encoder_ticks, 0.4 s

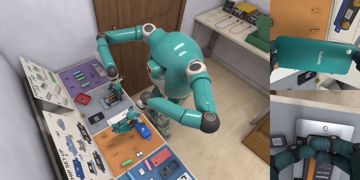R joints 89 49 -78 110 89 -83 -23, 398 -89 26, -8 -1 -100, -23 97 1, 0, tips 0 -7 126, 12 3 128, -12 5 128. L joints 86 77 -72 128 -125 69 83, 516 217 130, 62 -4 -79, 79 8 61, 120, tips 0 70 145, 12 -66 147, -12 -68 147. Torso joints 465. Base. Camera 691 628 1008, -33 -54 -78, -85 53 0
3064,2601,1163,3298,3056,1101,1781,0,0,-7,126,12,3,128,-12,5,128,3030,2928,1224,3499,623,2834,2997,120,0,70,145,12,-66,147,-12,-68,147,465,0,0,2048

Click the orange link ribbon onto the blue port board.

3066,2602,1164,3299,3058,1099,1781,0,0,-7,129,12,3,130,-12,5,130,3030,2927,1224,3499,623,2834,2997,104,0,58,148,12,-56,149,-12,-59,149,465,0,0,2048
